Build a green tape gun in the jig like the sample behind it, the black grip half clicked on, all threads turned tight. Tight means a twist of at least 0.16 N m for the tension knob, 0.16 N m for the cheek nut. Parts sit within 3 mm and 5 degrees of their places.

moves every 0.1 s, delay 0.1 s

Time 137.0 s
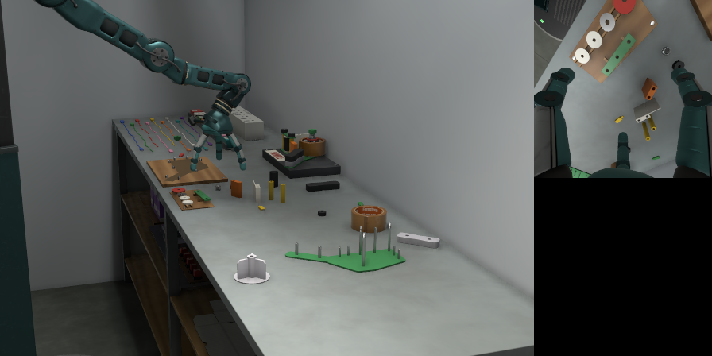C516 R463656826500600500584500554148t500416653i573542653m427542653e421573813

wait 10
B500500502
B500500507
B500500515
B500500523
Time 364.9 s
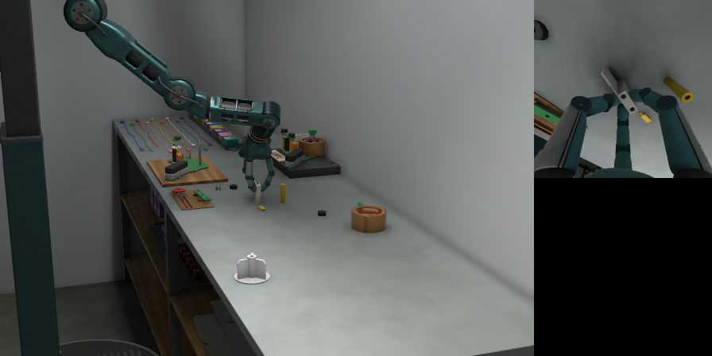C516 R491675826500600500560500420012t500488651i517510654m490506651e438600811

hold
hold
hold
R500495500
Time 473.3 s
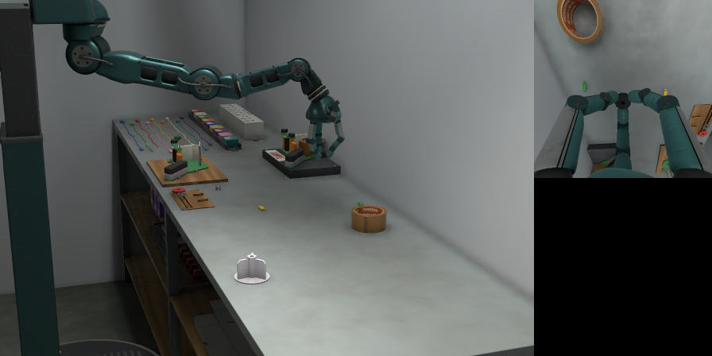C516 R540637792500600500404500529019t500483652i515509651m484509652e457589803

R500478500m512492494e500478500
R500478500m512491493e500478500
R500478500m512491493e500478501
R500478500m512491493e500478501
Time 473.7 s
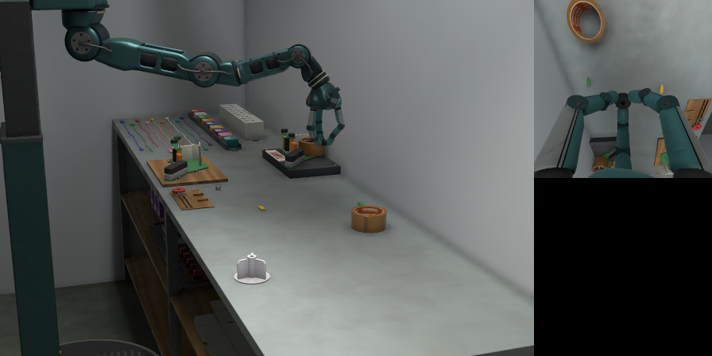C516 R540628792500600500404500529019t500483652i515509651m484509652e457580802

R500479500m512491493e500479501
R499479500m512491493e500479501
R499479500m512491493e500479501
R500477500m512491493e500477501
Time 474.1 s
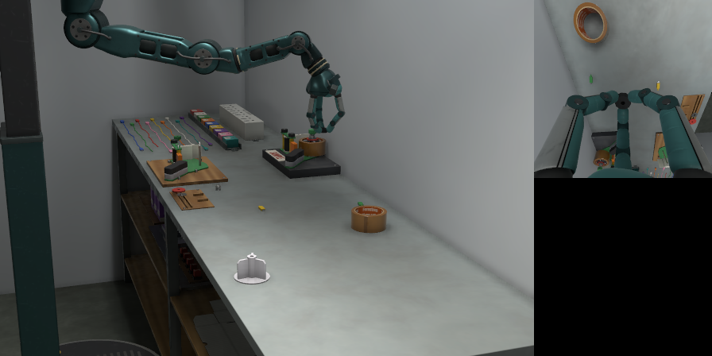C516 R539619792500600500404500529019t500483652i515509651m484509652e457571803

R500477500m512491493e500476501
R500477500m512491493e500476501
R500478500m512491493e500477501
R500479500m512491493e500478501
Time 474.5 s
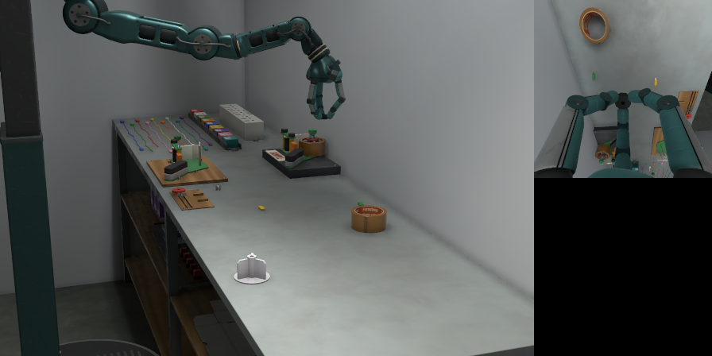C516 R540609792500600500404500529019t500483652i515509651m484509652e457561803

R500483500i489493494m512491493e500480501
R500487500i489493494m512491493e500484501
R499491500i489493494m512491493e500490500
R500494500i489493494m512491493
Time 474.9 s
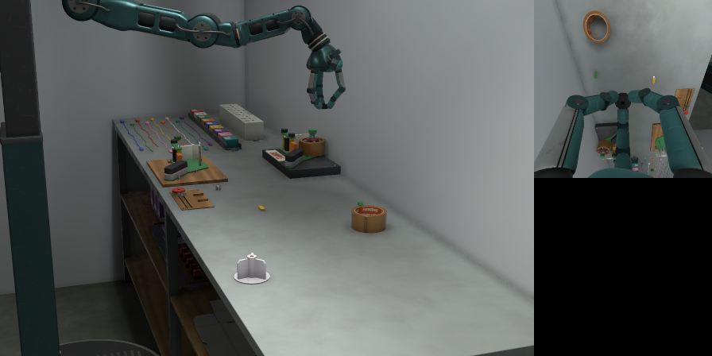C516 R539604792500600500404500529019t500483652i515509651m484509652e457554803

Ri489493494m512491493
Ri489493494m512491493
Ri489493494m512491493
Ri489493494m512491493
Ri489493494m512491493
R499501505500499500500i489493494m512491493
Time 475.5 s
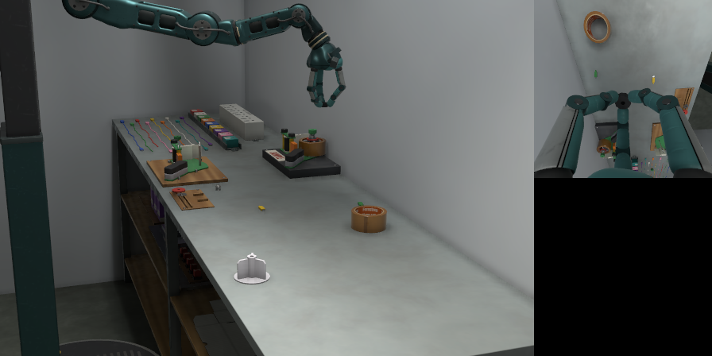C516 R540603792500600500404500529019t500483652i515509651m484509652e457554802

R497503514500497500500i489493494m512491493
R495508528500495500500i489493494m512491493
R493511544500492500500i489493494m512491493
R489514556500490500500i489493494m512491493
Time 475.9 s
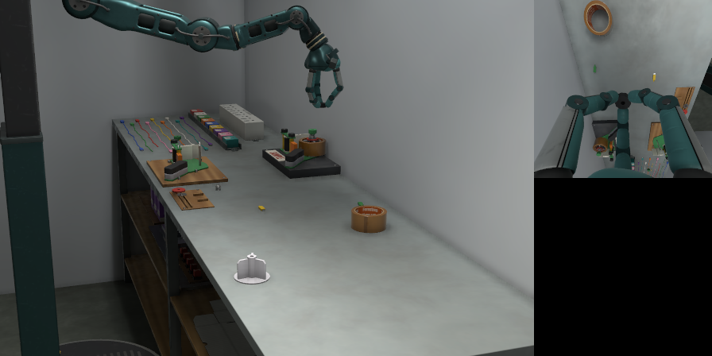C516 R538606803500600500402500522019t500483652i515509651m484509652e455561808

R485515561500489500500i489493494m512491493
R482517562500489500500i489493494m512491493
R480516562500489500500i489493494m512491493
R477517561500488501500i489493494m512490493
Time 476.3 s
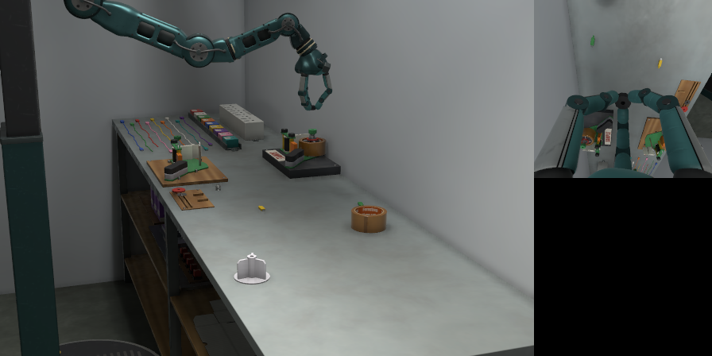C516 R530613829501600500400501506019t500483652i515509651m484509652e450573820

R474517559500488501500i489493494m512490493
R471517558500488500500i489493494m512490493
R469517557501488500500i489493494m511490493
R466518555501487500500i489493494m511490493
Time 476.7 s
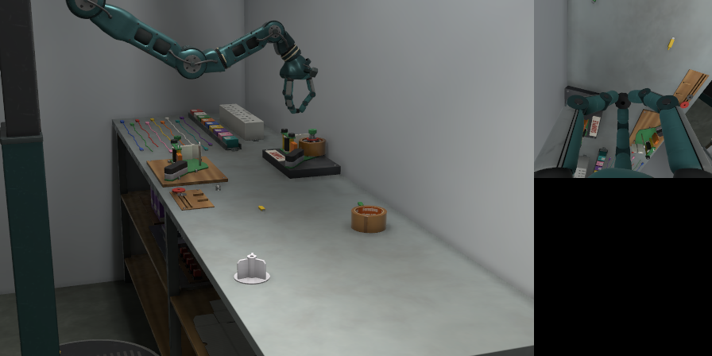C516 R518620853501600500401501488019t500483652i515509651m484509652e441583831

R464518553500487500500i489493494m511490493
R461518552500488501500i489493494m511490494
R460517550501488501500i489493494m511490494
R457518548501487500500i489493494m511490493
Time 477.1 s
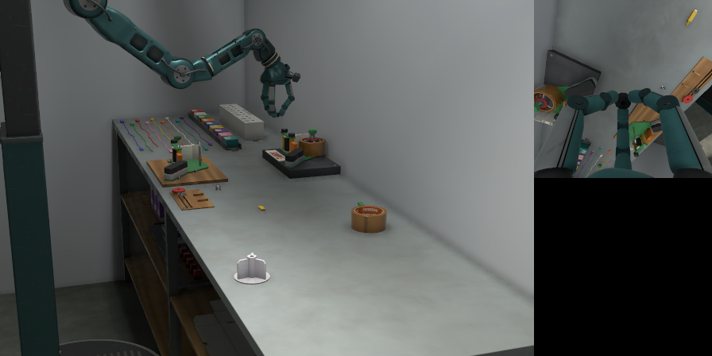C516 R502628875500600500404500470019t500483652i515509651m484509652e430591840

R455518545500487500500i489493494m512490493
R452519543500487501500i489493494m512490493
R450519540500487501500i489493494m511490493
R448519538500486500500i489493494m511490493
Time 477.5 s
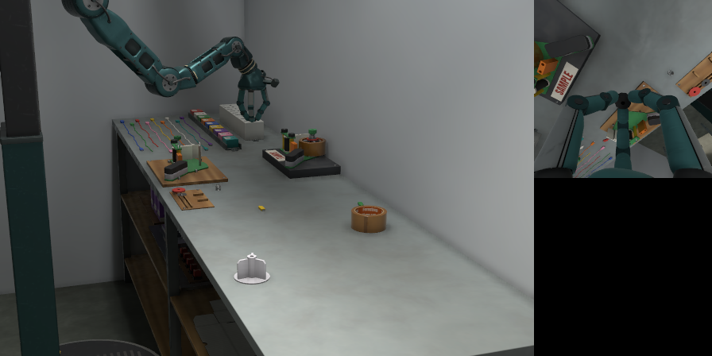C516 R482636893500600500412500453019t500483652i515509651m484509652e418598845

R447519535501486500500i489493494m511490493
R445519532501486500500i489493494m511490493
R444520529500487501500i489493494m511490494
R442520526500486501500i489493494m511490494
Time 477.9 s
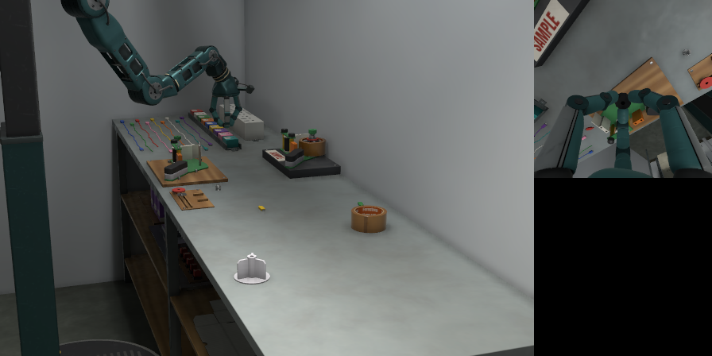C516 R459644907501600500423500436019t500483652i515509651m484509652e405605846

R440520523500486501500i489493494m511490494
R440520520501486500500i489493494m511490493
R440520516501486500500i489493494m511490493
R449519511500488500500i489493494m511490493
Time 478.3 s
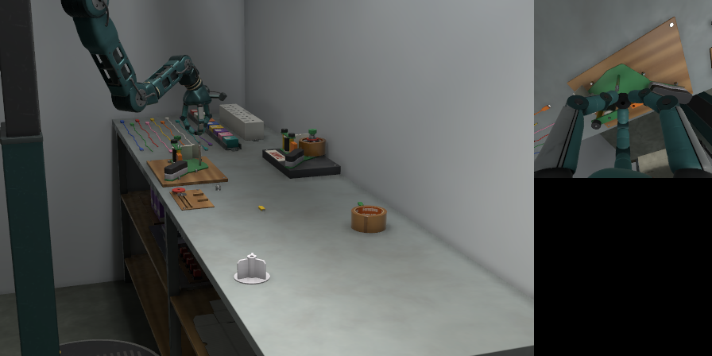C516 R434652915501600500438501421019t500483652i515509651m484509652e392610844

R463516506500491501500i489493494m511490493
R478513504500494501500i489493494m511490493
R490510502t500510495i489493494m511490493
R497506501m511490493
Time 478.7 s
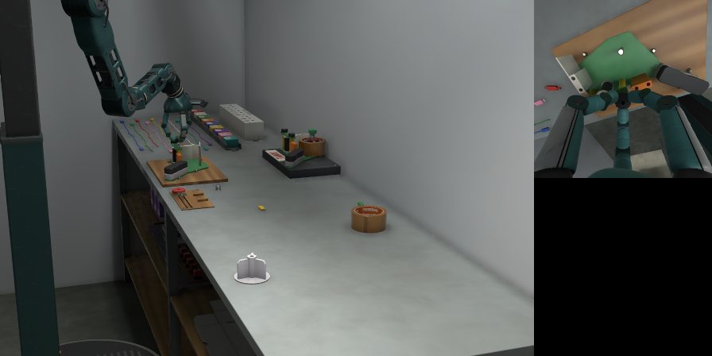C516 R422658917500600500446500416019t500483652i515509651m484509652e388612842

R499503499m511490493
R500502499m511490493
Rm511490493
Rm511490493
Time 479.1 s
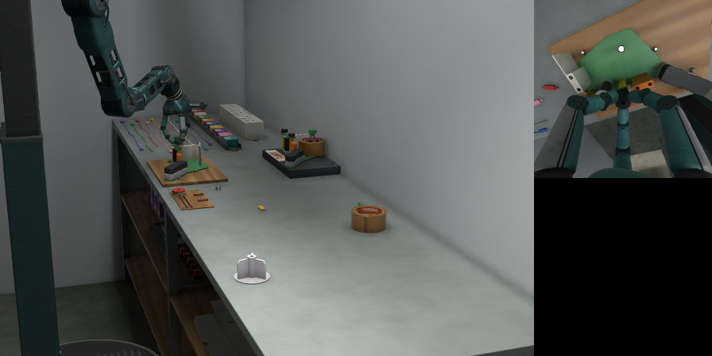C516 R422659917500600500446500416019t500483652i515509651m484509652e388612842

Rm511490493
Rm511490493
Rm511490494
Rm511490494
Rm511490493
Rm512489493
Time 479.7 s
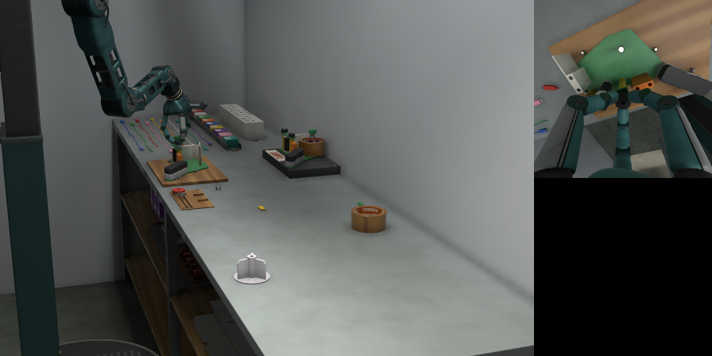C516 R422659917500600500446500416019t500484652i515509651m484509652e388612842

R500501500m512489493
R500503501m511489493
R500505501500500499500m511489493
R500505500m511489493
R499505499m511489493
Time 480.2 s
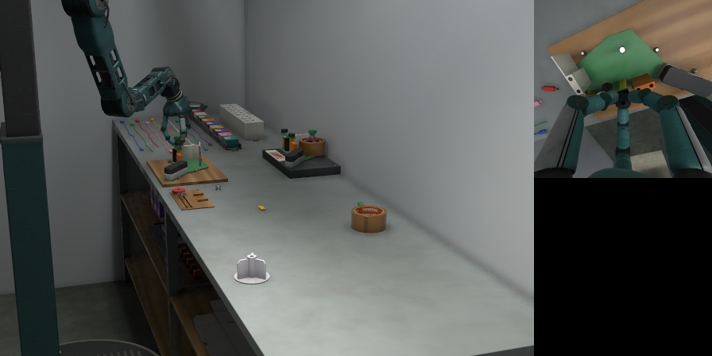C516 R422661917501600500446501416019t500484652i515509651m484509652e387612842

R500505499m511489493
R500504500m511489493
Rm511489493
Ri489493495m511490494
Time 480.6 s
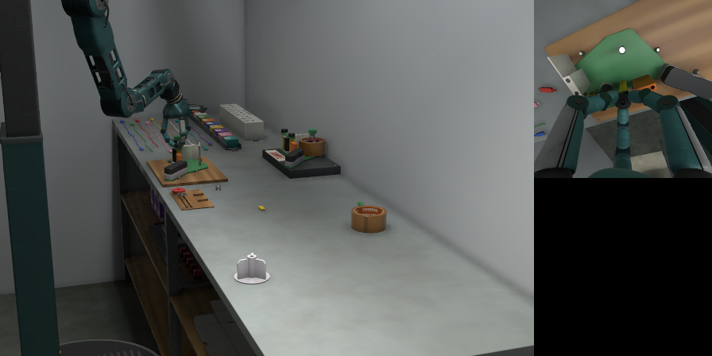C516 R422662917501600500446501416019t500483652i515509651m484509652e387612841

Ri489493495m511489494
Rm511489494
R500501500500509500500i489493494m511489493
R501501500500525501500i489493494m512489493
R501501500500541501500i489493494m512489493
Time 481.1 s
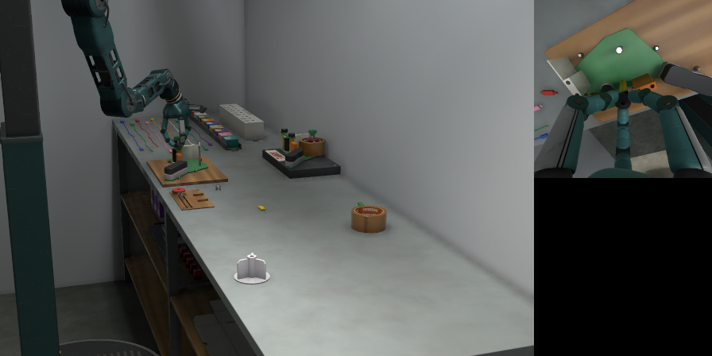C516 R422662917500600500433500425019t500483652i515509652m484509652e387612842

R501501500500552501500i489493494m511489493
R500501500500557500500i490493495m511489494
R500501500499559500500m511489494
R500500500499559500500m512489493
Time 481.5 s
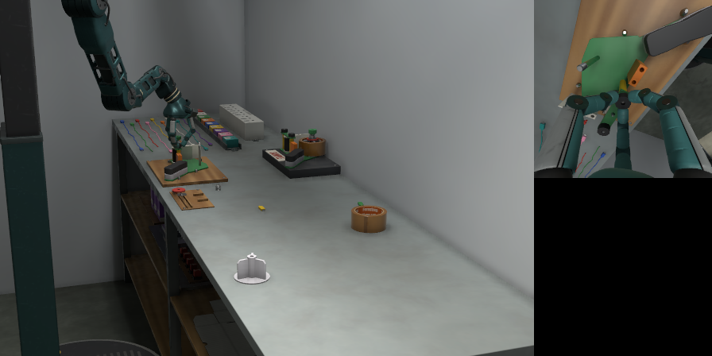C516 R422662917499600501400499494019t500484651i515509652m484509652e387607852

R500500500499559500500m512489493
R500501499499559500500m512489493
R500501499499559500500i489493494m512489493
R500501500499557500500m512489493
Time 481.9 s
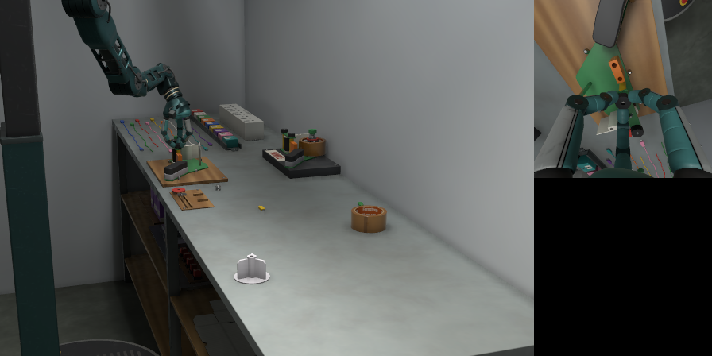C516 R422662917500600501429499571019t500484651i515509652m484509652e391596866

R500501501499553500500t499510496m512489493
R500501501500539500500t499510496m512489493
R500501501500520501500t499510496m511489493
Rm511489493
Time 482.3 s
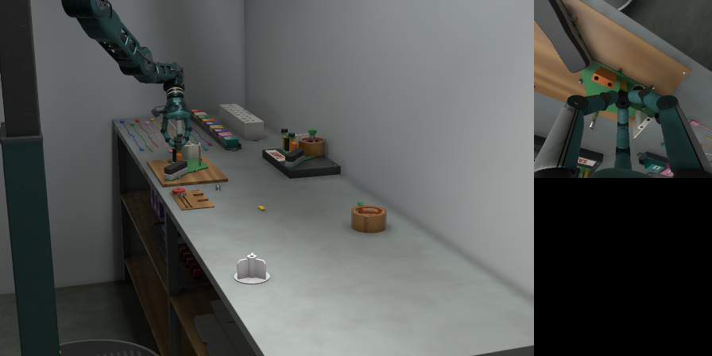C516 R422662917501600500478500597019t500483652i515509652m484509652e397584875

Rm511489493
Rt499511495m511489493
R500502500t500505498i494497498m506494497
R500501499t500499500i499500500m501500500
R500501498500491500500i501500500m499500500
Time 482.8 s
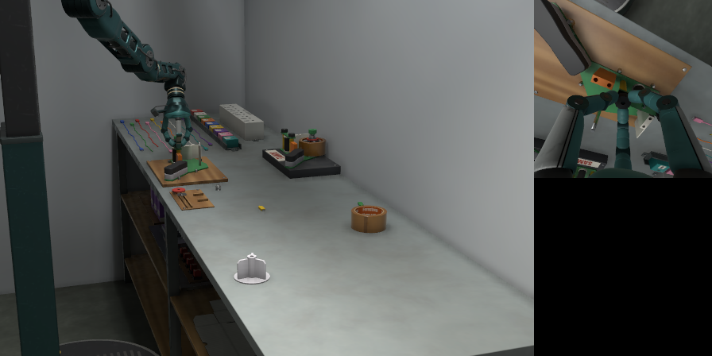C516 R422662917500600500479500598020t500483652i516509652m484509652e397584875

R500501498500476500500t500498500i501501500m499501500
R500501499500462500500t500498500i501501500m499501500
R500500500501453501500
R500499500501449500500i501500499m499500499
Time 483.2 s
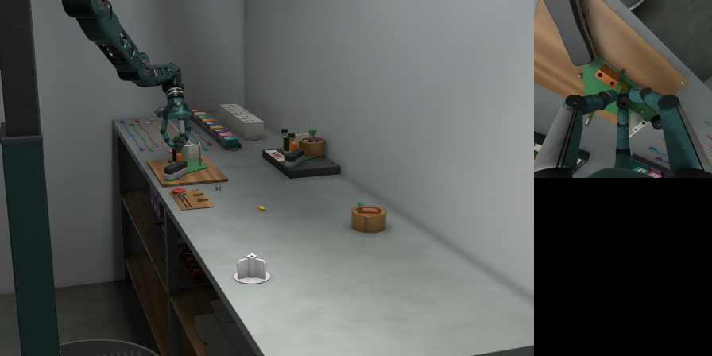C516 R422662916500600500443500582024t500481652i517510652m481511652e392594868

R500499500500447500500
R500500501500447499500
R501500501500447500500t500499500
R500500500500448500500t500498500i501500501m500500501
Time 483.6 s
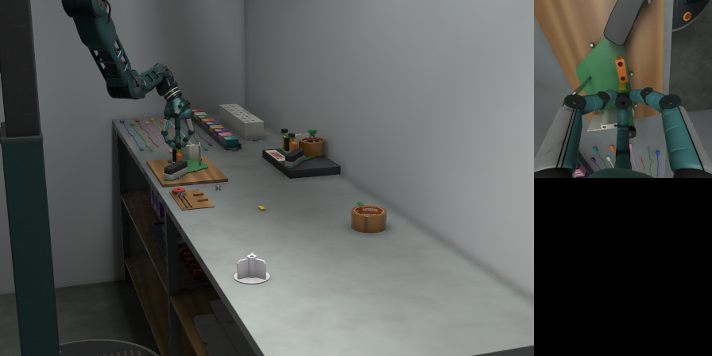C516 R422662917500600500402500521025t500480652i518510651m481511651e387605855

R500500500500448500500
R500500500501449500500
R500500500501453500500
R500501499501465499500i501500500
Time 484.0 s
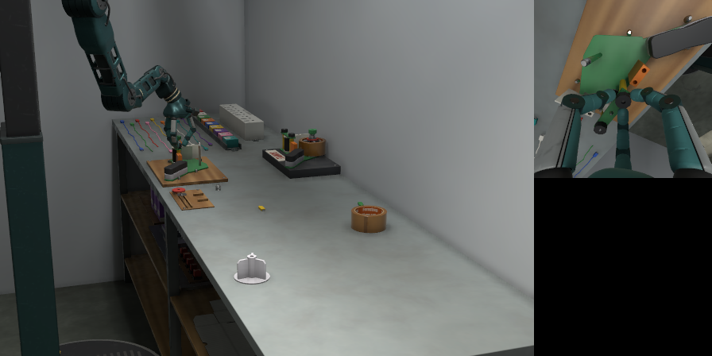C516 R422662917499600500414499449027t500478652i519511652m481511652e386611845

R500500499500483499500
hold
hold
hold
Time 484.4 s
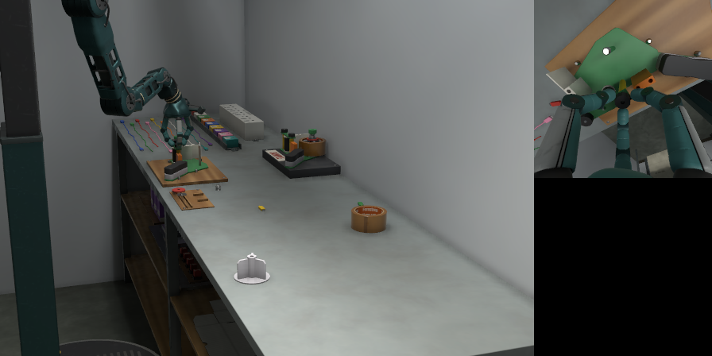C516 R422662917500600500428500431028t500478652i519511652m481511652e386612843

R500501500t500504500i496498500m504498500
hold
Rt500504500i496498500m504498500
R500500500500502500500t500499500i496498500m500500499
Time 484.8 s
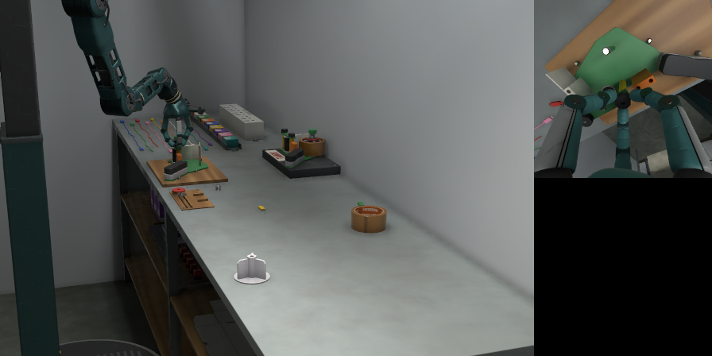C516 R422662917500600500428500431022t500481652i517510652m483510653e387612843

R501500500500516501500t500502499i498499499m503498498
R501500500500532501500t500506498i494496497m508496497
R501500500500545500500t500507497i493496496m509495496
R500499500500552499500
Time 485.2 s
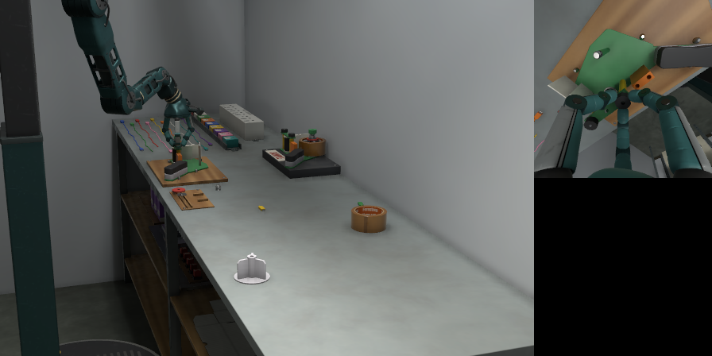C516 R422662917499600500410499456020t500482652i515509652m484510652e386609848

R500499500499554499500i493496496m509495496
R500499499500555500500t500507497i492495495m510494495
R500499499500555500500t500508497i490494495m511494495
R500499499500555500500
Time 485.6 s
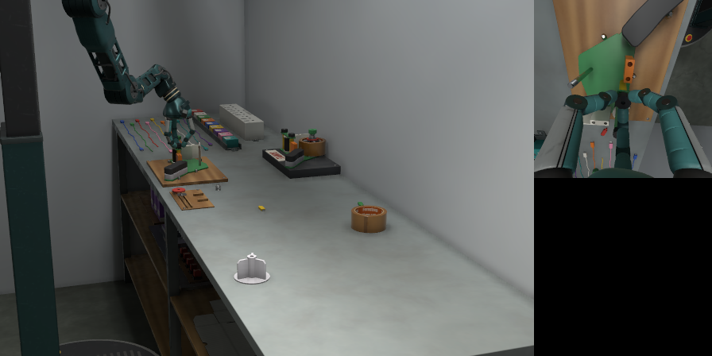C516 R422662917500600501405500532020t500482652i515509652m484509652e388601860

R500499499499555500500
R500499500499555500500m511493495
R500500500500551500500
R500500501500545500500
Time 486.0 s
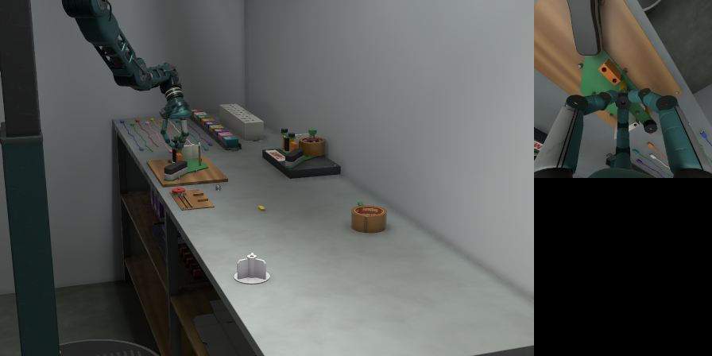C516 R422662917500600500456500590019t500482652i515509652m484509652e395588872

R500500501500528501500t500507497i491495496m509495496
Rt500505498i493496497m507496497
hold
Ri493496496
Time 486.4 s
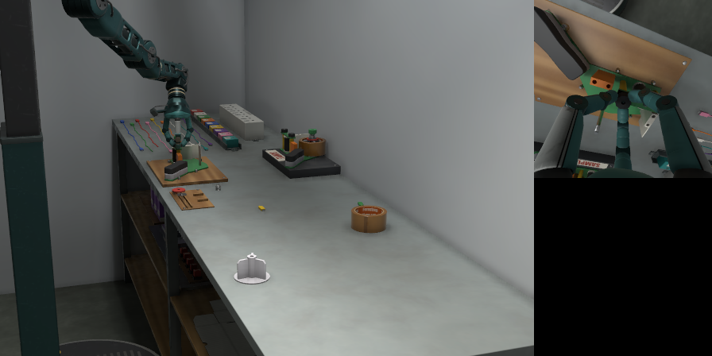C516 R422662917500600500488500599020t500482652i516509652m484509652e399581877

Rt500504498i495497497m505497497
Rt500501499i498499499m502499499
R500500499500497500500t500499500i501500500m499500500
R500500499500485499500t500499500i501501500
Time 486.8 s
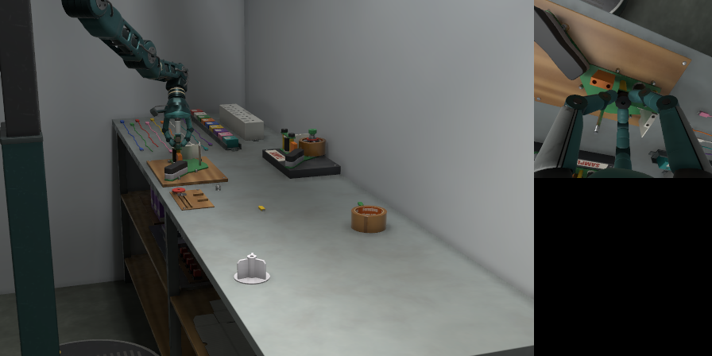C516 R422662917499600500486500599022t500481652i516509652m483510652e399581876

R500500498500470499500t500498500i502501500m499501500
R500500498500457500500t500497500i502501500m498501500
R500500498500450500500t500498500
R500499499500447500500
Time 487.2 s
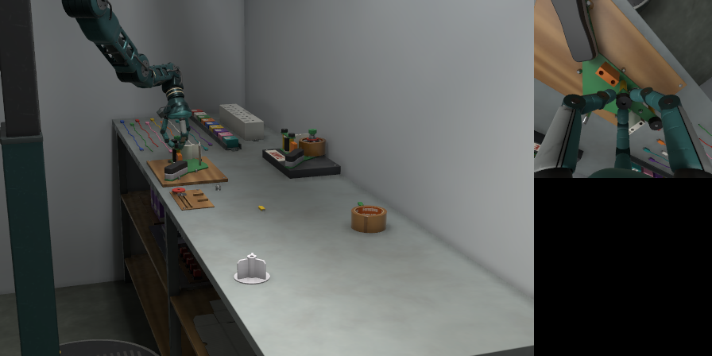C516 R422662917500600500436499577027t500478652i519511653m481511653e392594868

R500499500500446500500
R500500500500446499500
R500500500500447499500
R500500500500447500500
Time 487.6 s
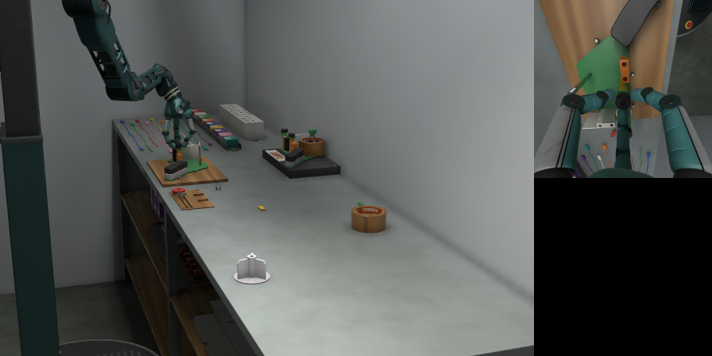C516 R422662917500600500400500510027t500478652i519511653m481511653e387605855

R500500500500448500500
R500500499501451500500
R500500499501457500500
R500500499500474499500t500499500
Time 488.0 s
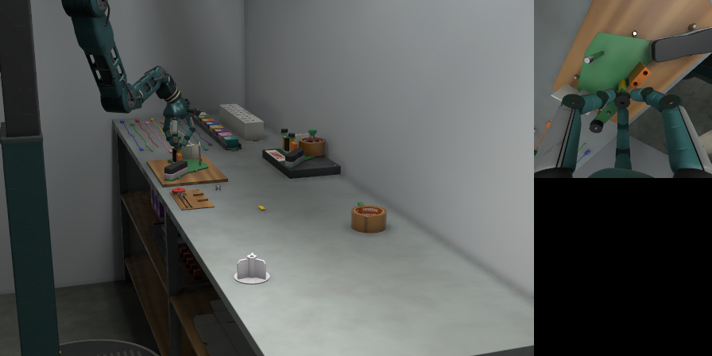C516 R422662917500600500418500443027t500478652i519511653m481511653e386611845

R500500500500490499500
hold
hold
Rt500503500i497499500m503498500
